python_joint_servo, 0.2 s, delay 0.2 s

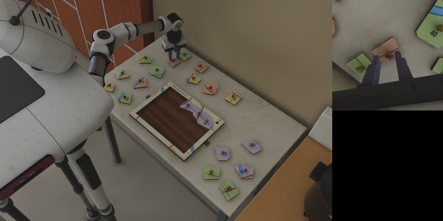R joints -49 90 102 65 85 79 99, 853 191 40, 0 0 -100, -91 41 0, 30. Torso joints 633. Base. Camera -13 -636 1223, 41 42 -81, 71 -71 -1
arm.servo_j([-0.857, 1.573, 1.780, 1.127, 1.475, 1.381, 1.731])
arm.gripper.move(0.030)
torso.move(0.633)
base.move(0.000, 0.000, 0.000)

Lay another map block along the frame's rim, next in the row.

arm.servo_j([-0.851, 1.550, 1.792, 1.116, 1.488, 1.362, 1.737])
arm.gripper.move(0.000)
